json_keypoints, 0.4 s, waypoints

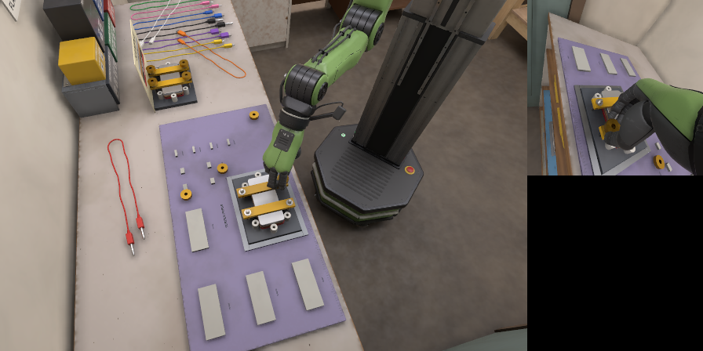R 671 -104 79, 0 0 -100, 99 14 0, 20, tips 15 29 125, 24 65 126, 6 64 125, -11 42 56. Base. Camera 1007 78 728, -42 -29 -86, -59 81 1
{"arm": {"points": [671.0, -103.5, 198.8, 651.2, -106.5, 78.8, 691.2, -101.0, 78.8], "thumb": [15.0, 29.1, 124.5], "index": [23.5, 64.6, 125.5], "middle": [6.1, 64.5, 124.8], "ring": [-10.6, 42.1, 55.9]}, "base": [0.0, 0.0, 0.000]}

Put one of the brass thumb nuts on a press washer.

{"arm": {"points": [671.3, -103.2, 198.0, 647.2, -107.0, 77.9, 696.0, -100.3, 78.0], "thumb": [14.9, 24.1, 124.9], "index": [23.8, 69.9, 125.6], "middle": [6.1, 69.9, 125.1], "ring": [-10.6, 42.1, 55.8]}}
